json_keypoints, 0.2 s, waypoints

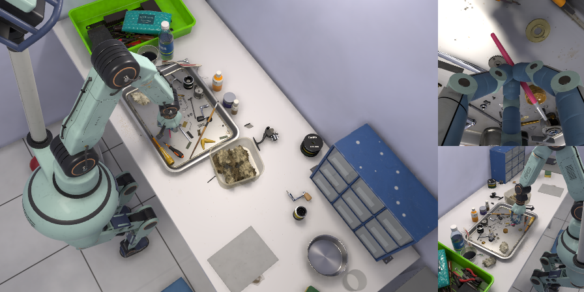R 335 47 50, 7 13 -99, -9 99 13, 0, tips 0 -5 147, 8 5 145, -7 5 146. Camera -45 -685 1513, 30 34 -89, 83 -55 7
{"arm": {"points": [326.2, 31.4, 168.8, 335.9, 37.5, 48.9, 334.0, 57.2, 51.5], "thumb": [0.0, -4.9, 146.8], "index": [7.8, 4.8, 145.4], "middle": [-6.9, 4.7, 146.4]}}

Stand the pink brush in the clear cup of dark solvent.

{"arm": {"points": [336.2, 65.3, 195.9, 345.5, 62.8, 75.8, 342.3, 82.5, 76.8], "thumb": [0.0, 2.6, 143.3], "index": [1.2, 0.4, 141.4], "middle": [2.6, -1.3, 141.0]}}
